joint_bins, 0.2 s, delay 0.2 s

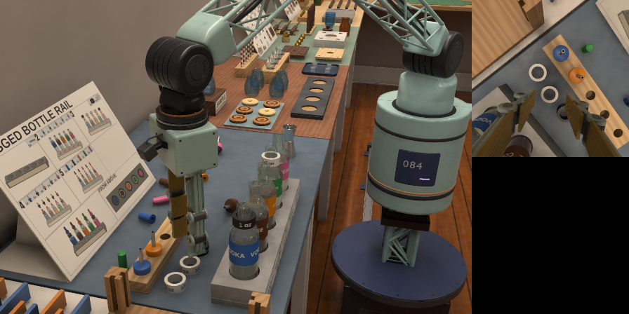R joints 28 56 58 0 66 -163, 918 -483 83, 0 0 -100, -71 -71 1, 61. Torso joints 21. Base. Camera 1703 -175 665, -87 -23 -44, -26 97 0

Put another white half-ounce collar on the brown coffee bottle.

128 128 128 128 128 128 88 128 128 128 128
